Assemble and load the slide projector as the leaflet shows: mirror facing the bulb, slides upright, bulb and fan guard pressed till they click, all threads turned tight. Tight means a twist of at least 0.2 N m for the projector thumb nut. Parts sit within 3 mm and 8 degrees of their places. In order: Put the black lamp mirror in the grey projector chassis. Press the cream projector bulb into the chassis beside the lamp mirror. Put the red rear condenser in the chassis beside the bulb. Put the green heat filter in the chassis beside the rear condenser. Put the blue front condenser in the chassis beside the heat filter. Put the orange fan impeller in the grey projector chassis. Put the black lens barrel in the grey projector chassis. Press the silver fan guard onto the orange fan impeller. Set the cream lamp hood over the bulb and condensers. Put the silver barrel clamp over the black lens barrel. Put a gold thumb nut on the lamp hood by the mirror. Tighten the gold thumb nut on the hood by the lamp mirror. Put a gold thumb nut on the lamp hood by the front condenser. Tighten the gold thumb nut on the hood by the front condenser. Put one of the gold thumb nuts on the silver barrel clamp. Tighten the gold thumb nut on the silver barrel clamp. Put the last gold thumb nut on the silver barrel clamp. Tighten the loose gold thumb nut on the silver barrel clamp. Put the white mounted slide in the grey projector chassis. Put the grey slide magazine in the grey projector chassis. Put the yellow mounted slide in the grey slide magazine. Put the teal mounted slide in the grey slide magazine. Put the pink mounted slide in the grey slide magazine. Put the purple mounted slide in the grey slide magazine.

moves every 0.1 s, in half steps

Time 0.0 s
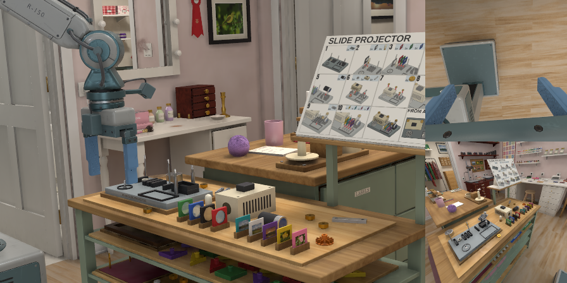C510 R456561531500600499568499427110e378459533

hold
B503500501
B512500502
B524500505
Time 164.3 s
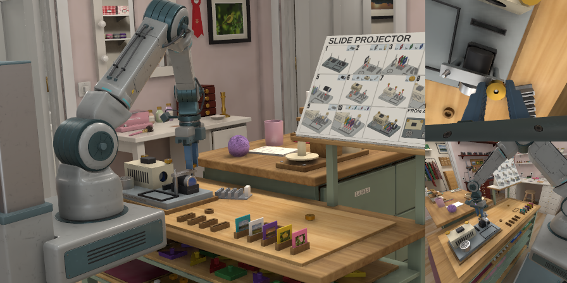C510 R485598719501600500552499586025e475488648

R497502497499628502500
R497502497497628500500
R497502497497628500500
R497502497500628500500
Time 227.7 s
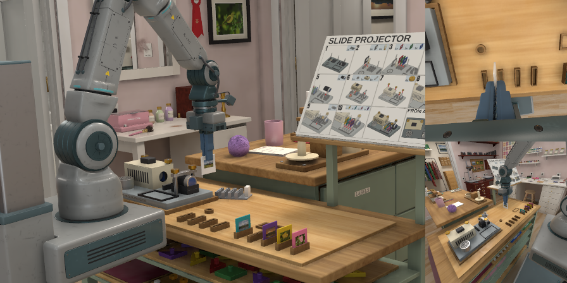C510 R496582671501600499568499426002e455465619

R438500617
R436500619
R436500619
R436500619
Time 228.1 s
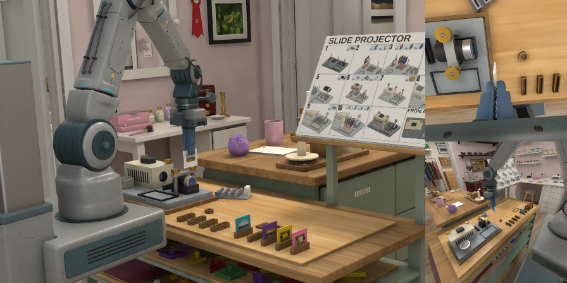C510 R483582696501600499568499427002e455470631

R438500617
R439504616
R444518604
R453536586
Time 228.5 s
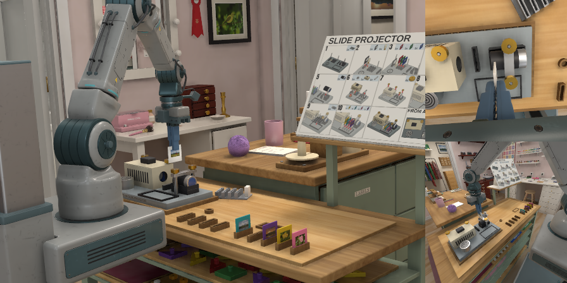C510 R471583719501600499568499427002e453477646

R470562554e508544556
R485578527
R496570507
R502544501
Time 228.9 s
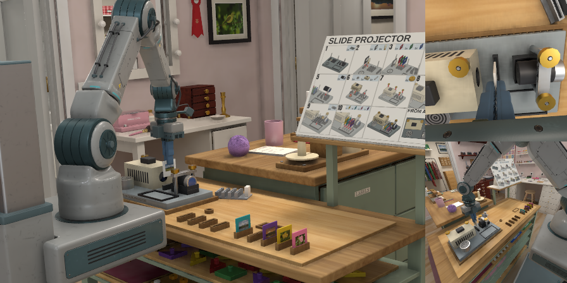C510 R466597727501600500568499427002e455486657

R501520498
hold
hold
hold
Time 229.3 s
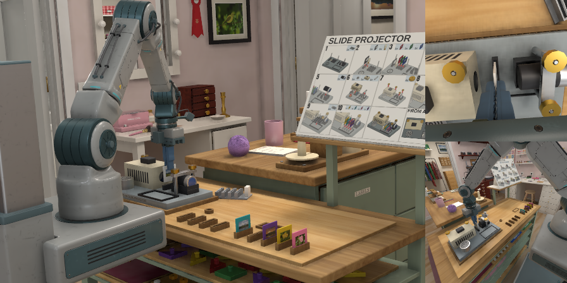C510 R467599727501600500568499427002e455487658

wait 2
R500502500
R498506499
R498510499
R500512500
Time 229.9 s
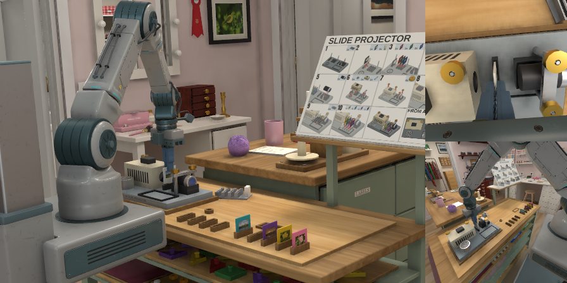C510 R466601727501600500568499427002e455487658

R501512498
R501512498
R500512500
R500512500
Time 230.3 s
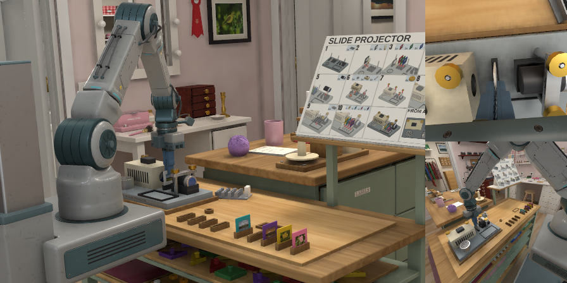C510 R466603727501600500568499427002e456488659

R500512500
R500512500
R500510500
hold
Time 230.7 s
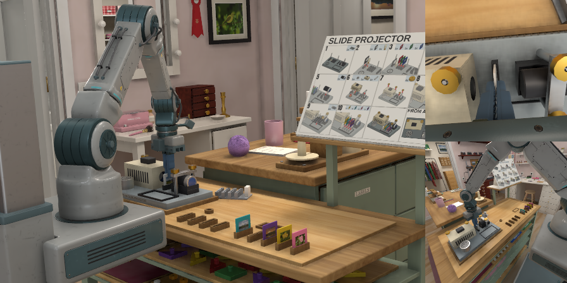C510 R466605727501600500568499427002e456489660

hold
R501500498498500499510
R500496500
R500488500
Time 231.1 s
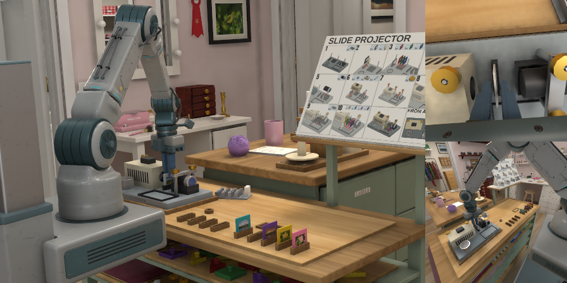C510 R466605727502600499568498427012e456489660

R503476500
R514458496502496501500
R531442495502492501506
R562440489500486500500
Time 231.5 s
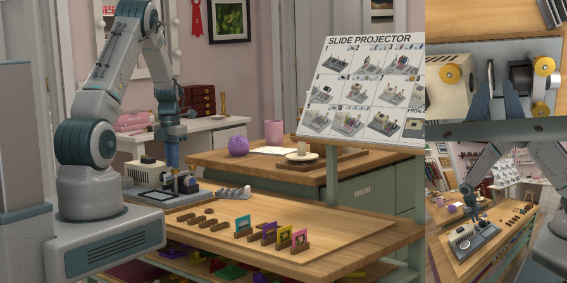C510 R471595726501600500571499429018e456486656

R589450484500480500508
R610470481500476500500
R623486478500472500505
R624506477500472500500
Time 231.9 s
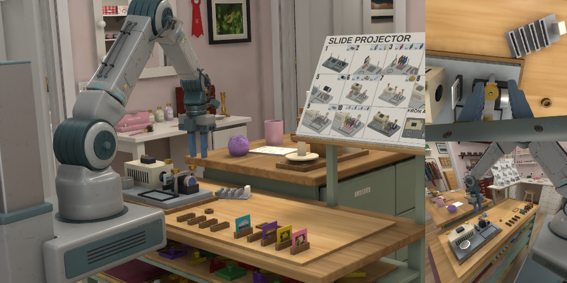C510 R493590722501600500582499443031e466485651

R623520478500472500500
R615540479500474500500
R608556481498476499500
R594568482498478499500
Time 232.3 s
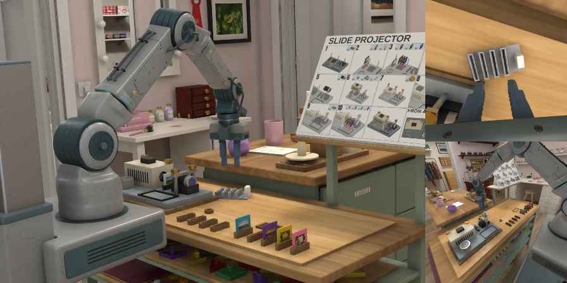C510 R517599717501600499591499459031e480494650

R577566486501482498500
R550550490501488498500
R527530496
R508514499
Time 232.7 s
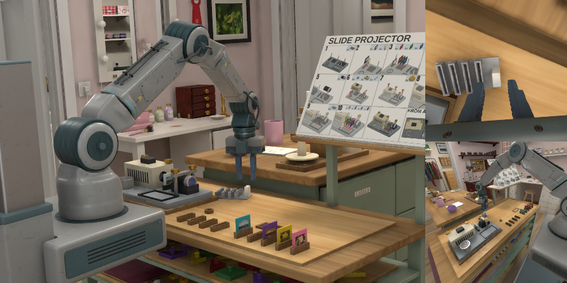C510 R526608716502600499594498466031e487502651

R503506500500500500500
hold
hold
R498512499
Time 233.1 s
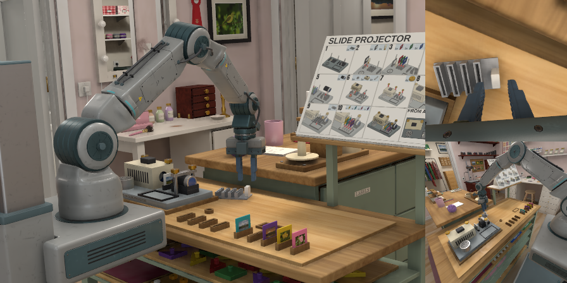C510 R526609716501600499594498466031e488503652

R500526500
R500536500
R500534500
R498524499
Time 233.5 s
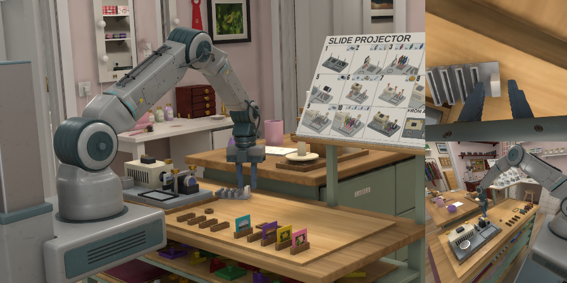C510 R526615715501600499594498466031e489506653

R500512500500500500469
hold
R500500500
hold
R500498500
R500490500
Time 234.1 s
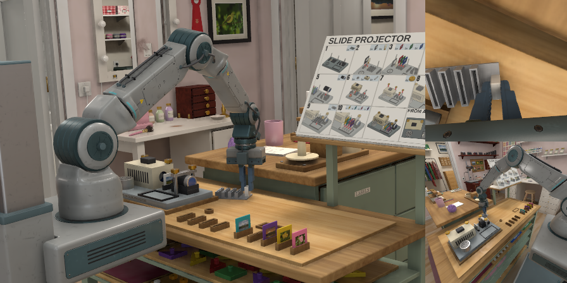C510 R526616716501600499594498466012e489507654

R500476500
R500446500
R500418500
R498394499500498500500e485450469
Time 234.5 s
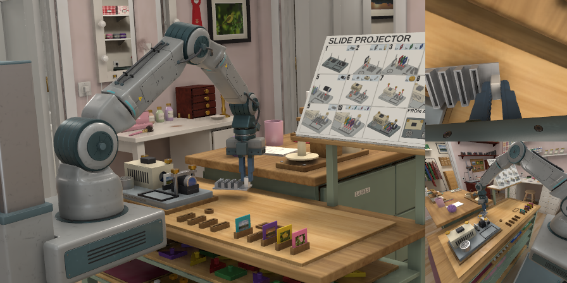C510 R526606716502600499594498466012e487502651

R491386498500492500500
R474400494500474500500
R447426489502450501500
R417460480502422501500
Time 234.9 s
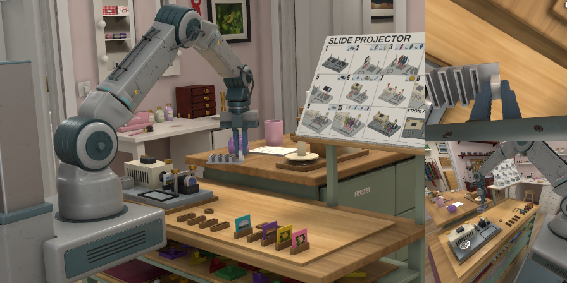C510 R521587714502600500599498483012e482490644

R397482473500400500500
R384496470499390502500
R380498469499388502500
R380498469499386502500
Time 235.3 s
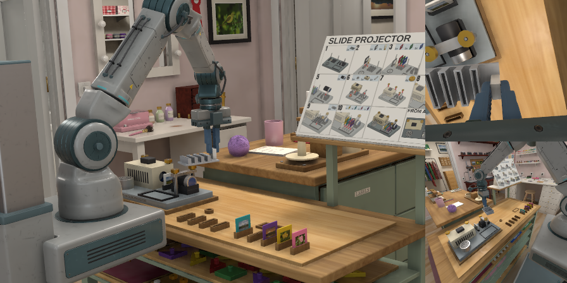C510 R498585709501600500584499554012e476481636

R380498469500386500500
R381500470500386500500
R383500472499386502500
R387506478499390502500e495494490
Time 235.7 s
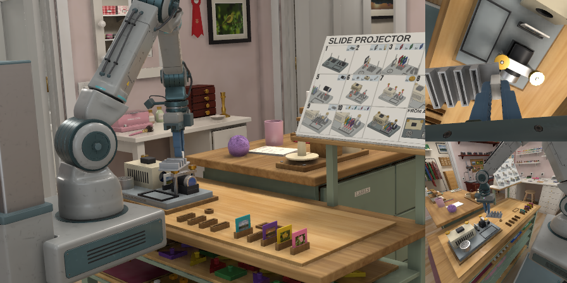C510 R474585703501600500518500598012e471475630

R397518489499396502500
R416542513499408502500
R434564538500422500500
R452578554500438500500
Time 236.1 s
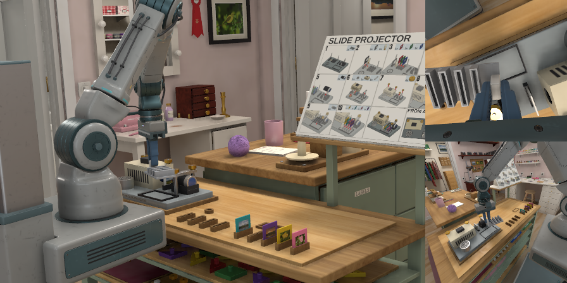C510 R456592705501600500453501588012e474481637

R465578551502452501500
R480558536502470501500
R492538519500484500500
R498516506
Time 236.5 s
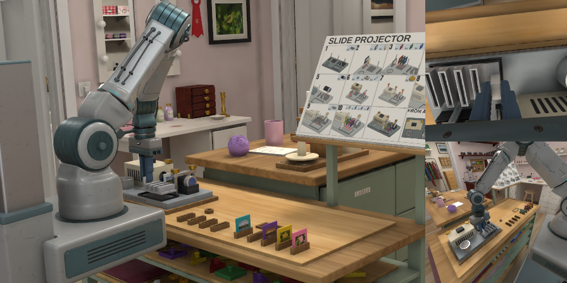C510 R451605713501600500433501574012e477491650

hold
hold
hold
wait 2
R502502501501500498500
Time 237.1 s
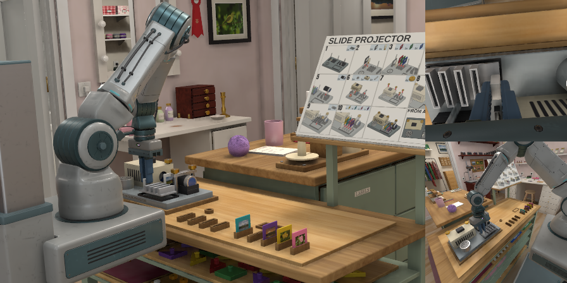C510 R450606713501600500432501574012e477491650

R502506501
R502508501503500500500
R501510498
R501512498
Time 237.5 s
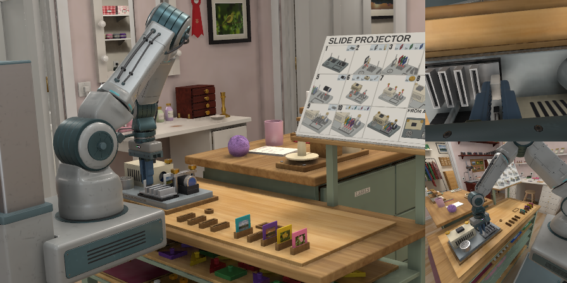C510 R451607713501600501432500574012e477492651

R500512500
R500508500
R500504500
hold
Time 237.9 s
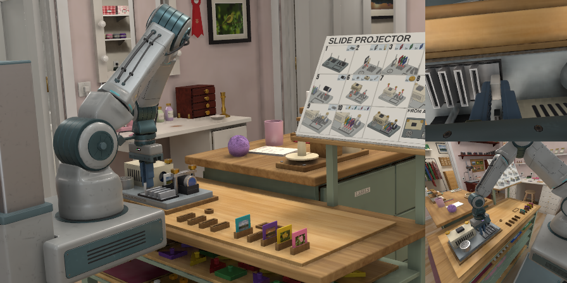C510 R451609713502600501432501574012e477493652

R500502500500500500500
hold
R500500500500500500510
hold
R500492500
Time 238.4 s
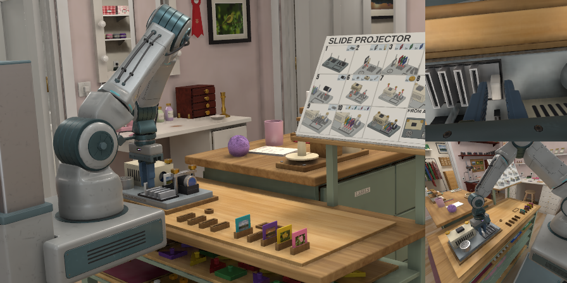C510 R451609713501600500432501574022e477493652

R500480500
R509468489500510500500
R523464470500524500500
R545470444500544500500
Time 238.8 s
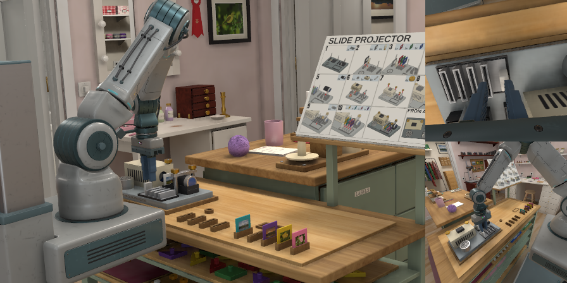C510 R454603709501600501441500581022e476489647

R564482421500562500500
R577494403500576500500
R582500394500582500500
R585502393500586500500
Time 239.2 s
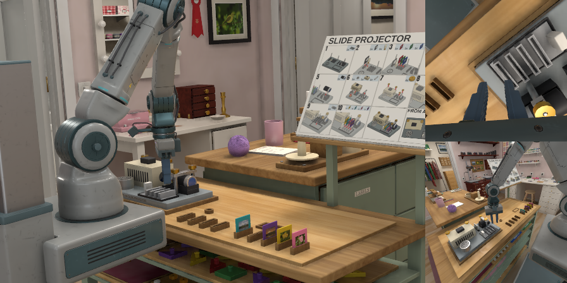C510 R469602689502600501491499600022e475478632

R585502393499586502500
R585500393497584500500
R585500393497584500500
R585500393498584499500
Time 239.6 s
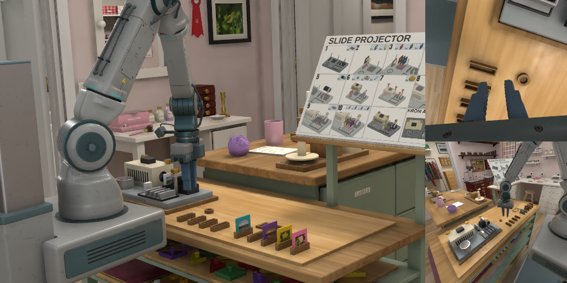C510 R487602668501600500549500587022e472472619

R585502393500584500500
R585500393500584500500
R585500393500584500500
R586500395498584499503
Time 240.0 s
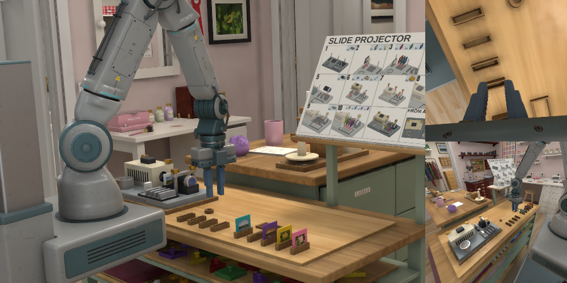C510 R504602645501600500590499544022e472470609

R585502396498584499500
R585502396498584499500
R585500393500584500500
R585500393500584500500
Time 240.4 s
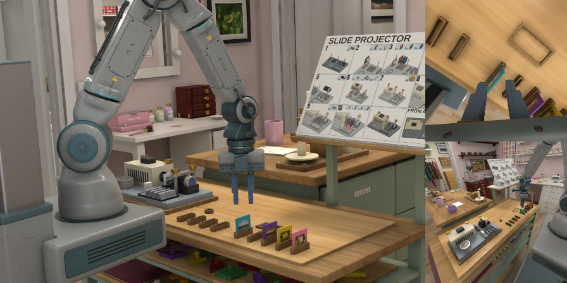C510 R522602624501600500599499485025e476471602

R585500393498584499500e531516463
R581504398498580499500e533520467
R577506405498574499500
R559510427500558500500
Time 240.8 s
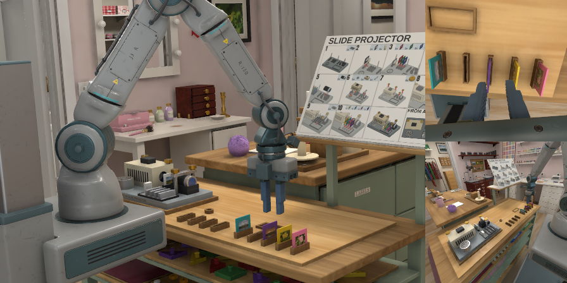C510 R538603603501600499576499435025e482475595

R539512454500536500500
R517512477500518500500
hold
R501502498498502499500
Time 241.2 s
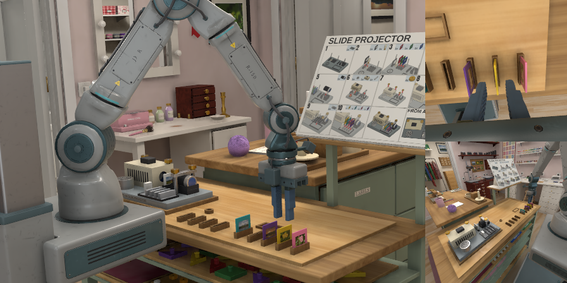C510 R541605599500600499568499426025e486477593

R500500500
hold
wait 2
R500514500500498500500
R500528500502496501500
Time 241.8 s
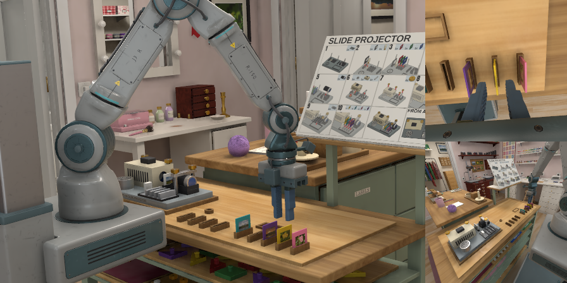C510 R541605599501600499568498426025e487477593

R500538500
R502534501
R499522502
R500510500500500500475
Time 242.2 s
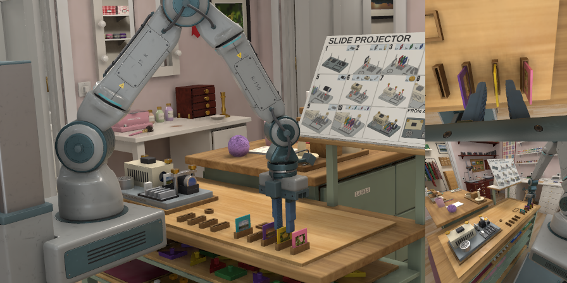C510 R541612599500600499569499427025e491481593

R500504500
hold
hold
R500498500
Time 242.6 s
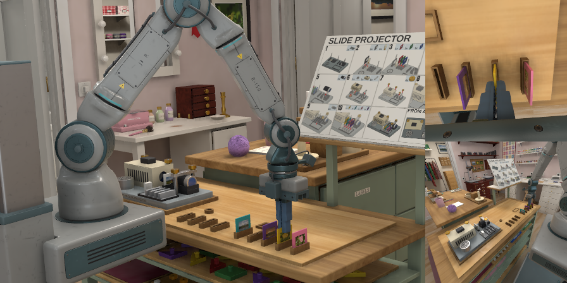C510 R541612599500600499569499427002e492481593

R500486500
R499468502
R491448511
R481434526
